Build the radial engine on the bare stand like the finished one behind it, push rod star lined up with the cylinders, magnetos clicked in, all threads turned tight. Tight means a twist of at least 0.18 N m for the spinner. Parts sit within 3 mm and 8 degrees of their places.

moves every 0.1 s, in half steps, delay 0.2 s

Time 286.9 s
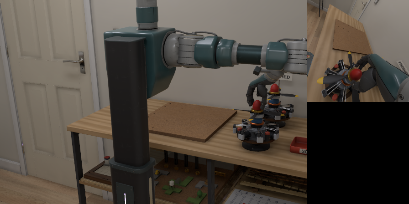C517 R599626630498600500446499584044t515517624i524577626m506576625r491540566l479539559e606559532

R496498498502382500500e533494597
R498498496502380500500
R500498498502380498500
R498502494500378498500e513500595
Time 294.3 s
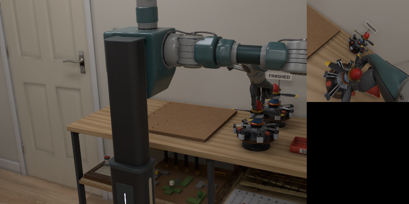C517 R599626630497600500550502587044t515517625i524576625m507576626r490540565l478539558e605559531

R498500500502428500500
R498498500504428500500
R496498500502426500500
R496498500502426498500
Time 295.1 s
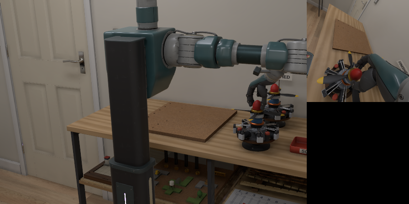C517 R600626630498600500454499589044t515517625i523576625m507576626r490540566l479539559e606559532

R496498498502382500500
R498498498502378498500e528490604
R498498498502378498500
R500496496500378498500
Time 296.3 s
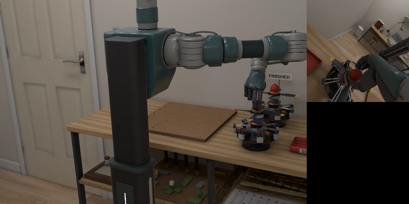C517 R601626629498600501464501407044t515517625i523576625m507576626r490540566l479539559e615559576

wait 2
R496498500500502498500t500502500i500498500m500497500
R496498500500506498500t500505500i500496500m500494500
R496498500500508500500t500505500i500496500
R498500498498510500500t500505500i500496500m500494500
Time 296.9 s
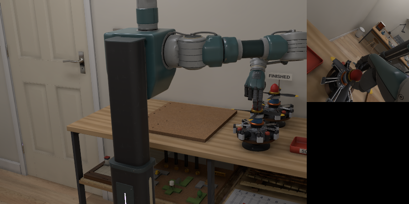C517 R601626629498600501465501406044t515517625i523576625m507576626r490540566l479539559e615558577

R498500498498516500500t500499500i500496501m500494500
R496500498500526500500i500496500m500499499
R496500498500548500500i500495500
R496500500500568500500i500494500
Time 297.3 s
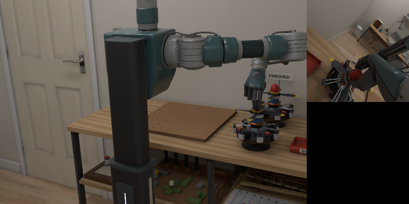C517 R601626629499600501458500409035t515520625i523570625m507570626r490540566l479539559e615559577

R496500502498592500500t500501500i500495500e500504452
R494498502498608500500t500506499i500499499m499498500
R496498504500618500500t501512498i499496498m499494499r500500498l500500498
R496500504500620500500t501518496i499493497m499491497r500500497
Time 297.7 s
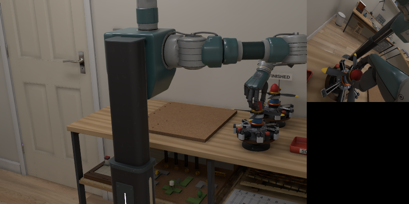C517 R600626629499600500422499437034t515519625i524566626m507570625r490540566l479539559e615560570

R496498504500620500500t500513497r500500497l500500497
R496498504498618500500t500514497i498491498m500491497r500500497
R498498504498618500500i498491498r500500497l501501498
R498498504500618498500r500500497l501501498
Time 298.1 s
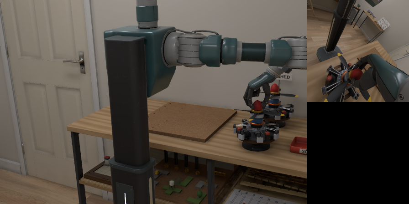C517 R600626630498600500401499516030t516523624i524567625m506570625r490540563l479539557e613560552

R498498504500606498500t499515496r500500497l500501498
R500498504500594498500e471496440
R500498504500584500500t498514497i499492498r500501497l500500498
R500498502500580498500l500501498
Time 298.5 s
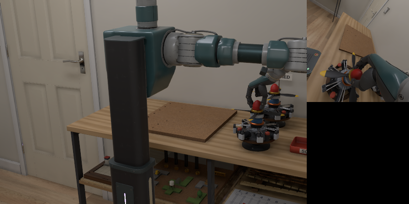C517 R599626630498600499444499583030t516523624i524566625m506569625r490540560l479541554e607558534

R500498502500574498500t498516497
R500498500498572498500t499516496r499501499l500501498
R500500500498574498500
R502498500498576498500r499502499
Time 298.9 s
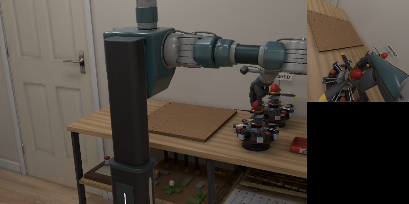C517 R599626631497600500497500600030t515523624i524566625m507569625r490541557l478542552e603558527

R502498498500578498500
R502498498498588500500
R502498498498602500500
R502498496498612500500e543508600
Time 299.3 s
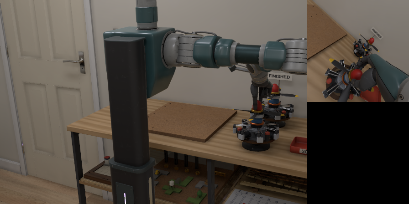C517 R599626631497600501548501588030t515523624i524566625m507569625r490543556l478542551e604558529

R502498494498616500500
R502498494496618500500
R501498492496620500500e521510624
R499498492496608500500e513508599
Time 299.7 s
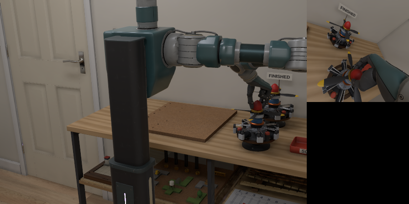C517 R600626631497600503595502532030t516522624i524566625m507569625r490543556l478542551e612560548

R497496492496586500500e505508571
R497496492496554502500
R496498494498524502500
hold
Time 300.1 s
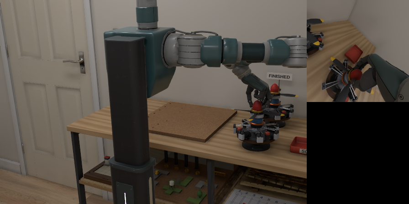C517 R601626631499600503591502460030t516522624i524565625m507568625r490543556l478542551e615562568

hold
R496498498500500500500
hold
R496498498
